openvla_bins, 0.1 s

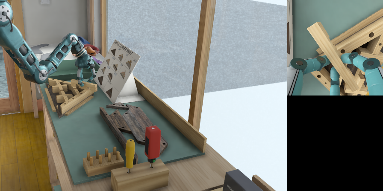R -323 -70 1677, -7 92 38, -99 -2 -13, 21, tips 0 -17 151, 19 11 152, -15 9 151. Base. Camera 725, 4 -92 -39

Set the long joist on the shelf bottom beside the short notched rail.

117 126 131 129 106 118 10 128 128 128 128 128 128 128 128 128 128 128 128
